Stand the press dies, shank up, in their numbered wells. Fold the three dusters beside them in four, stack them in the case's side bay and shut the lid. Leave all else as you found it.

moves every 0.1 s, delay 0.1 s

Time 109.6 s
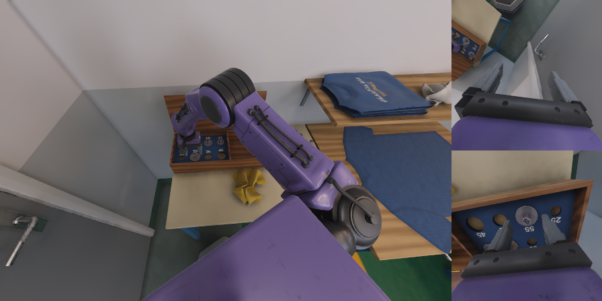C554 R460657362500600501400500492061e502545317 L371533278500600500415500448094e440507241 E469554

R500499501e504505496 L500516501e499517499
Re504506496 L500519500e500519499
Re504507495 L501521500e500522500
Re505508494 L501522499e500523500
Re505509494 L500524500e500525500
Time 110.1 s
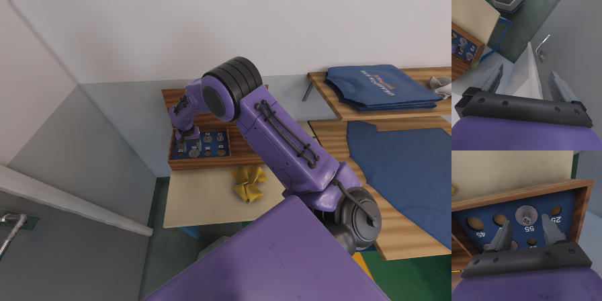C554 R460649363500600501400500492061e503539316 L371533279500600500414500448094e440506241 E469554

Re506510494 L500525500e500525500
Re506511494 L500525500e500525500
Re506511494 L500524500e500525500
Re506511494 L500523500e500524500
Re506511495 L500522500e499523500
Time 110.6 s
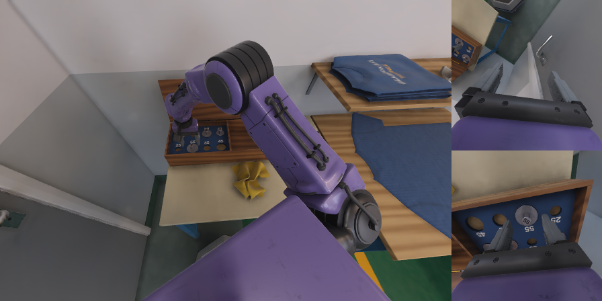C554 R460638362500600501400500492061e506533313 L371533279500600500415500448094e440508241 E469554

Re505511495 L500521500e500521499
R500500500e504510496 L500518500e500519499
Re503509496 L500515499e500515500
Re503507497 L501512499e500512500
R501501500 L501509500e500509500
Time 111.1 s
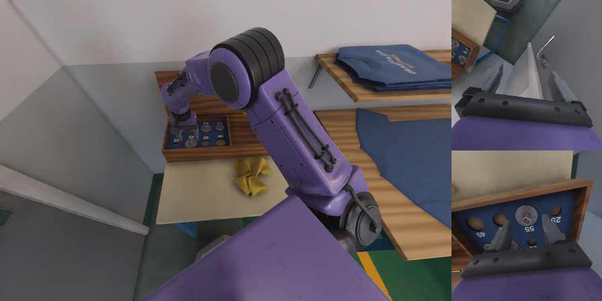C554 R460629362500600501400500492061e508528311 L371533278500600500415500448094e440507241 E469554

hold
hold
hold
hold
Re506500507
Re517501518
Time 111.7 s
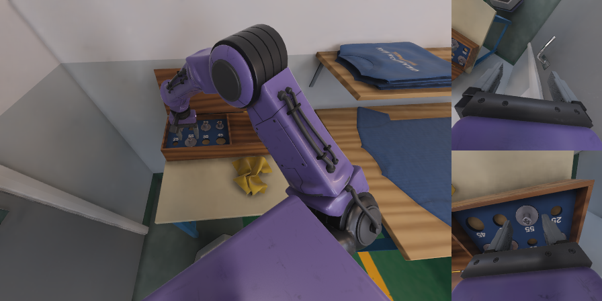C554 R460627362501600501400501492061e509527310 L371532279500600500415500448094e440507241 E469554

Re527503527 L500500500
R500500500e531507530
Re531511531
Re530515530
Re530520530
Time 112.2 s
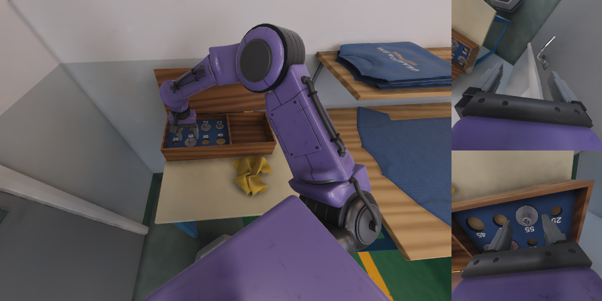C554 R460627362501600500400501492061e519529321 L371532279500600500415500448094e440508241 E469554

Re529524529
Re528528528
Re526532526
Re523536523
Re521538520
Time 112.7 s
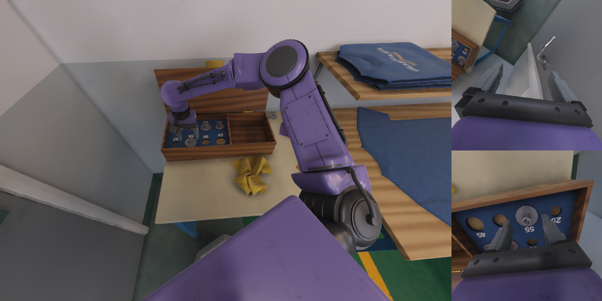C554 R460627362501600500400501492061e532540334 L371533279500600500414500448094e440507241 E469554

Re518542518
R499500500e514543515
Re512543511
Re509544508
Re506546506
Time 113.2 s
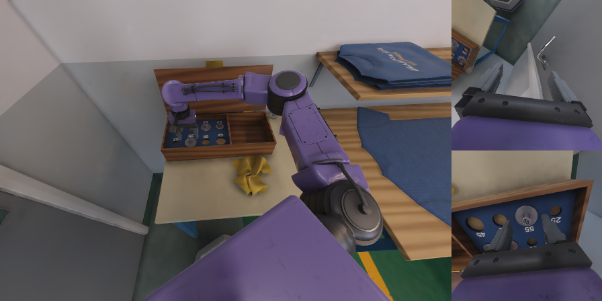C554 R460627362501600501400501492061e540558341 L371532279500600500415500448094e440507241 E469554

Re504545502
Re501545499
R500500500e497537498
Re498525497
R500500500
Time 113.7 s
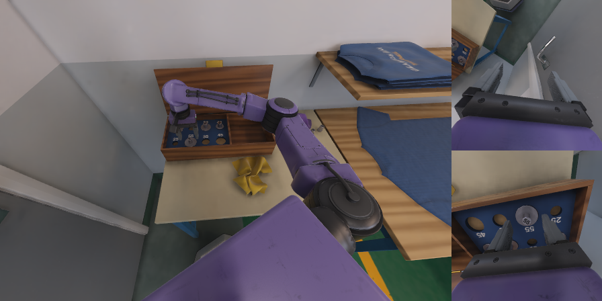C554 R460627362500600500400500492061e541578342 L371532279500600500415500448094e440507241 E469554

hold
hold
hold
hold
Re502486502
Re504471503
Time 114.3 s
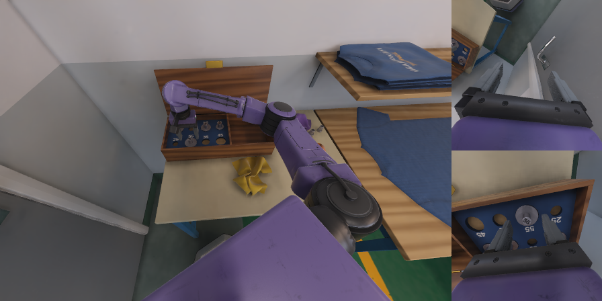C554 R460628362500600500400501492061e541582342 L371533279500600500414500448094e440508241 E469554

R500499500e502460503 Le500501499
Re500457500
Re498456497
Re495458495
Re492458492
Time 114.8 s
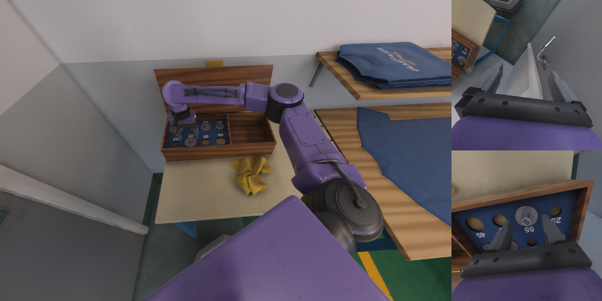C554 R460627362501600501400501492061e541565342 L371532279500600500415500448094e440508241 E469554

Re489458489
Re486459486
Re484461484
Re481463481
Re478466479
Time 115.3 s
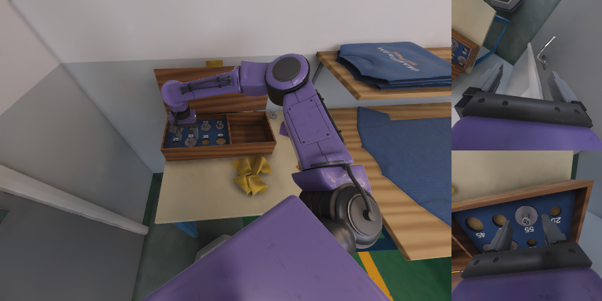C554 R460627362500600501400500492061e536547337 L371532279500600500415500448094e440507241 E469554

Re476469476
Re474472475
Re473476473
Re472480473
Re479487479
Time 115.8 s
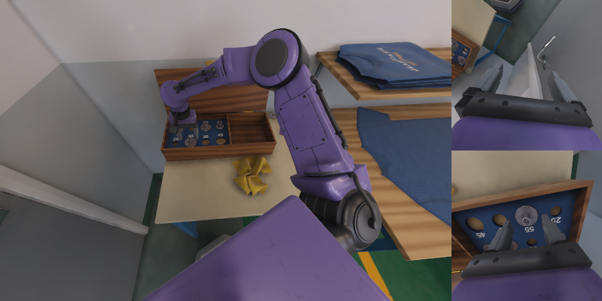C554 R460627362500600501400500492061e525533327 L371533279500600500414500448094e440507241 E469554

hold
hold
R501500500
hold
hold
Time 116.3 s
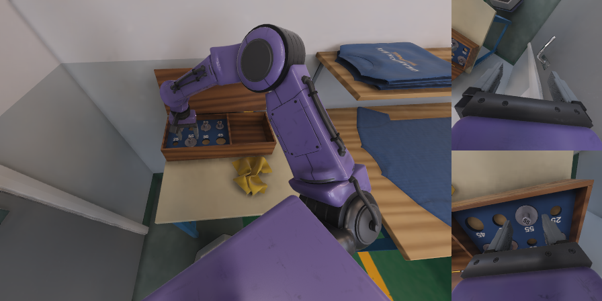C554 R460627362500600501400500492061e520530321 L371533279500600500415500448094e440507241 E469554

R506497499
R514493498
R528487497
R540484496
R551485501500501500500
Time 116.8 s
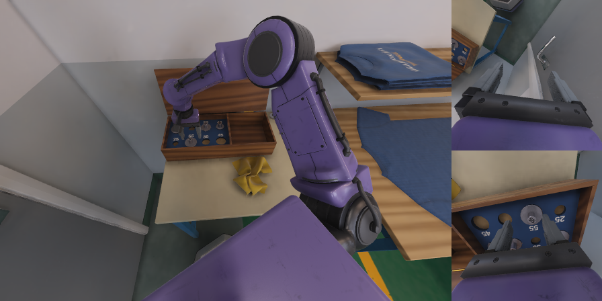C554 R465625362500600501400500492061e524526321 L371533279500600500415500448094e440507241 E469554

R558490507501502500500
R562495514501502500500
R563499517502502500500
R563500518e543494499
R563500518502502499497e542496498
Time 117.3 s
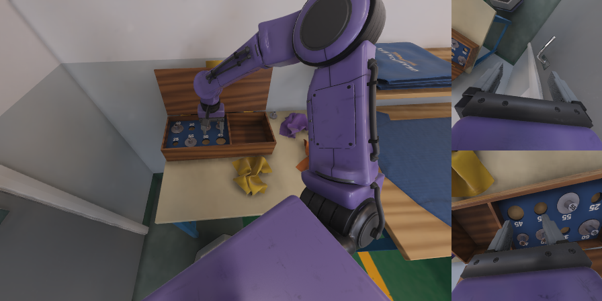C554 R490621366499600502400500494061e542517318 L371533279500600500415500448094e440507241 E469554

R563499518502503499497e542498497
R563499518502503499500
R563499518502502500500
R563499519502502500500
R563499519502502500500
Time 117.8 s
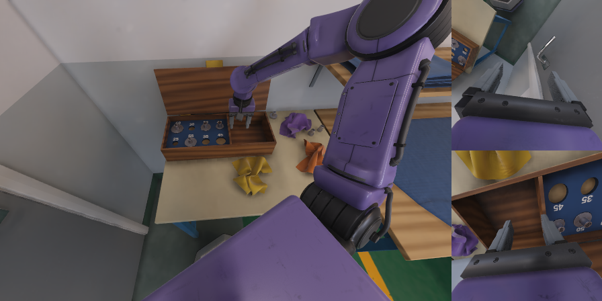C554 R516620373500600505400500497058e561516317 L371532279500600500415500448094e440507241 E469554

R563499520502503499500e535506494
R562500521502503499500e534509495
R561502524502502499500e531512498
R558504529502501499500e526516503
R554507534e521521510
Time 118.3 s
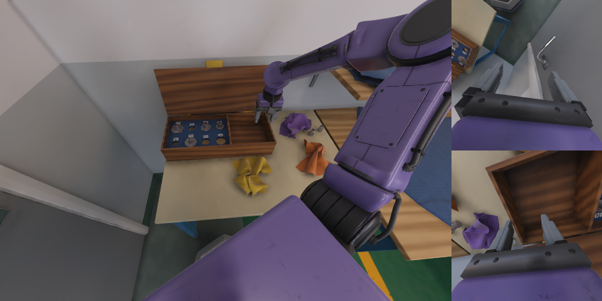C554 R547620383499600509400499501058e577520314 L371532279500600500414500448094e440507241 E469554

R548509540501501499500e515527517
R542513544
R532517546
R523521546
R512524544
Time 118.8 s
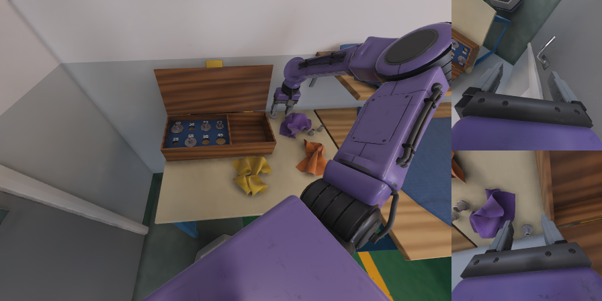C554 R568625400500600509400500502058e584532322 L371532279500600500415500448094e440507241 E469554

R505525542
R499525538
R498523533
R497518525
R497512517
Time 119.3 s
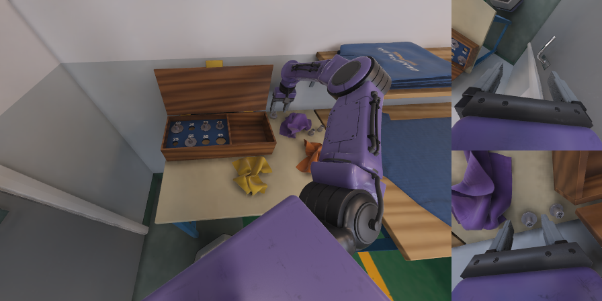C554 R571636418500600509400500502058e575550335 L371532279500600500415500448094e440507241 E469554

R497506509
hold
hold
hold
hold
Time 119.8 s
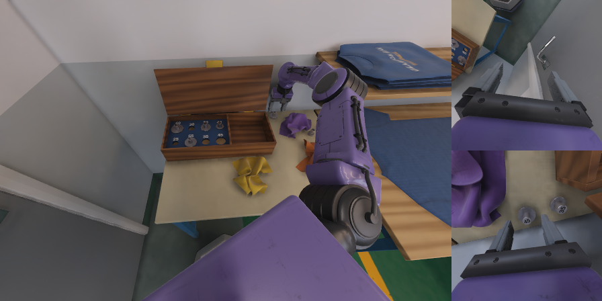C554 R570639422500600510400500502058e572556338 L371532279500600500415500448094e440507241 E469554

R500505501
R500510501
R500516501
R500519502
R500521502
R499519502
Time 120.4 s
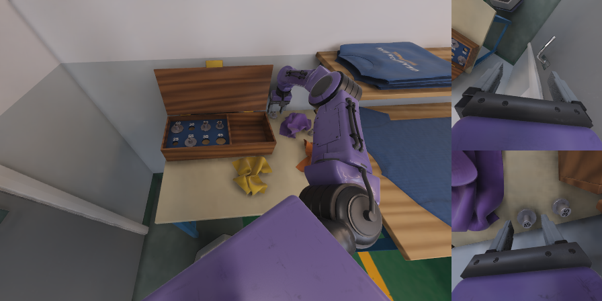C554 R571644423500600510400500502058e571559339 L371532279500600500415500448094e440507241 E469554

R500514501
R500509500
hold
hold
hold
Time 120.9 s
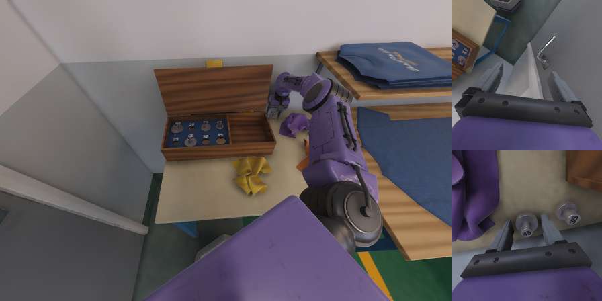C554 R571650423500600510400500502058e569563340 L371532279500600500415500448094e440507241 E469554

R500500500500500500460
R500500500500500500460
R500500500500500500460
R499500500500500500490
R500500500500500500490
R500500500500500500490
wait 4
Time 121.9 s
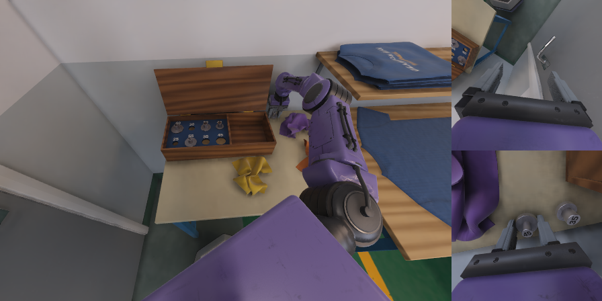C554 R570650423500600510400500502044e569564340 L371532279500600500415500448094e440507241 E469554

R500496499
R500492498
R500486497
R500482495
R500479495
R500480495
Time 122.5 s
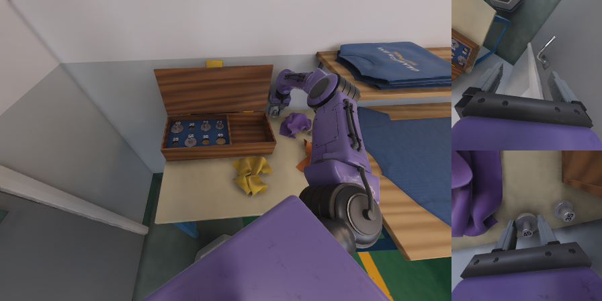C554 R571646422500600510400500502044e570560339 L371532279500600500415500448094e440507241 E469554

R500484496
R500489497
hold
hold
hold
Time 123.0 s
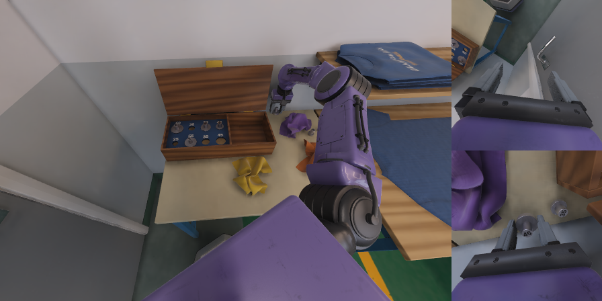C554 R571641421500600510400500502044e572554338 L371532279500600500415500448094e440507241 E469554

R500495497
R500491495
R501486491e511486492
R501483489e514485490
R501481488e514483488
R501482488e511483489
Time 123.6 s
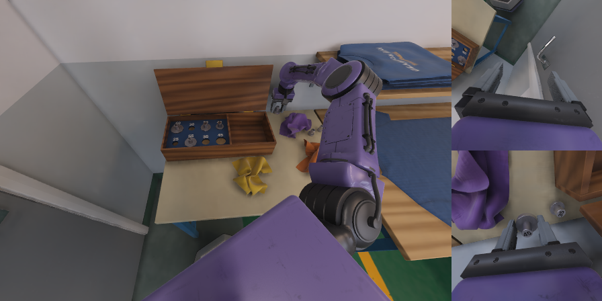C554 R571637418500600510400500502044e576550335 L371533279500600500415500448094e440507241 E469554

R500486491e506486491
R500490493500500500500
R500494496
hold
hold
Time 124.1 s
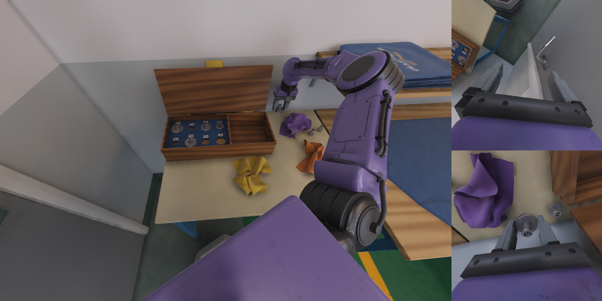C554 R571631415500599510400500502044e579544332 L371533279500600500415500448094e440507241 E469554

hold
R500496497
R500491494
R501486490
R501482487
R501481486
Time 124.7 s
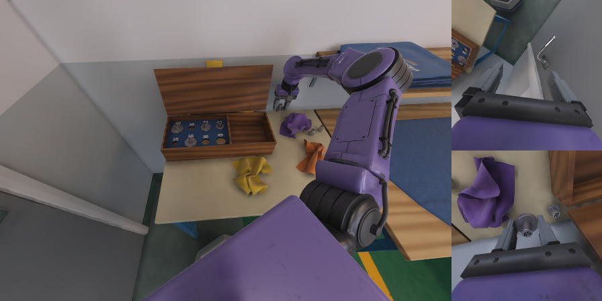C554 R571629413500599510400500502044e580542330 L371532279500600500415500448094e440507240 E469554

R501482486
R501486489
R500490492
R500494496
hold
